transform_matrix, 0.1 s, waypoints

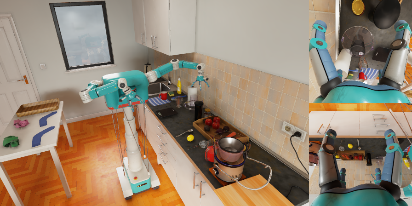R 430 -6 395, 1 43 -90, -70 65 31, 126, tips 0 -73 123, 72 0 123, 0 72 123, -72 0 123. L 205 739 324, 1 -1 -100, 86 -51 1, 126, tips 0 86 115, 87 0 114, 0 -86 114, -86 0 114. Base. Camera 1778 -341 1046, -85 31 -43, 36 93 -6
right matrix: -0.716 -0.698 0.008 0.430 -0.627 0.647 0.434 -0.006 -0.308 0.306 -0.901 0.395; gripper: 0.126; thumb: 0.000 -0.073 0.123; index: 0.072 0.000 0.123; middle: 0.000 0.072 0.123; ring: -0.072 0.000 0.123
left matrix: 0.507 0.862 0.010 0.205 0.862 -0.507 -0.010 0.739 -0.004 0.014 -1.000 0.324; gripper: 0.126; thumb: 0.000 0.086 0.115; index: 0.087 0.000 0.114; middle: 0.000 -0.086 0.114; ring: -0.086 0.000 0.114
base: 0.000 0.000 0.000

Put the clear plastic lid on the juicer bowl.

right matrix: -0.714 -0.700 0.009 0.433 -0.628 0.646 0.434 -0.006 -0.310 0.304 -0.901 0.394
left matrix: 0.512 0.859 0.007 0.206 0.859 -0.512 -0.004 0.738 0.000 0.008 -1.000 0.324; thumb: 0.000 0.087 0.115; middle: 0.000 -0.087 0.113
base: -0.014 0.000 -0.001
